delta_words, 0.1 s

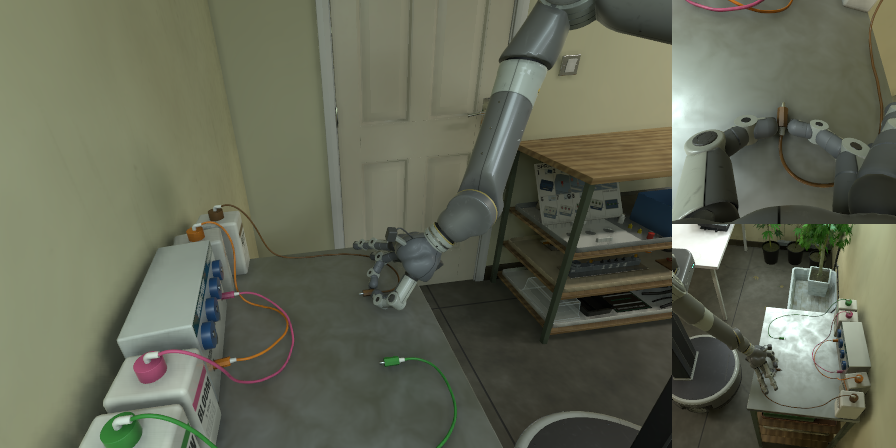R 49 499 614, -71 70 3, -11 -16 98, 11, tips 0 -20 158, 30 125 157, 0 15 160, -30 125 157. Camera 509, -3 47 88, 100 6 0

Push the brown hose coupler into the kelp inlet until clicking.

R right 0 tipaway 0 close 8t500503500i500500500m500495500r500500500
